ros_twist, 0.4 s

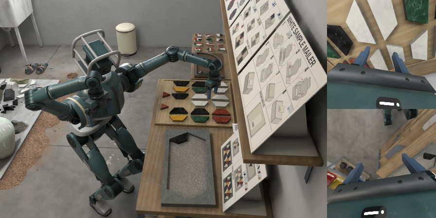R 320 -266 1161, 0 0 -100, 0 100 0, 110. L 484 501 912, -1 -1 -100, 6 100 -1, 63. Base. Camera 1292 -1025 2130, -49 62 -61, 80 60 -3

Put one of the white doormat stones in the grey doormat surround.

right_twist: {linear: {x: 0.000, y: 0.000, z: 0.000}, angular: {x: 0.00, y: 0.00, z: 0.00}}
right_gripper: {position: 0.110}
left_twist: {linear: {x: -0.023, y: 0.231, z: -0.024}, angular: {x: 0.02, y: 0.00, z: 1.14}}
left_gripper: {position: 0.063}
cmd_vel: {linear: {x: 0.000, y: 0.000}, angular: {z: 0.000}}
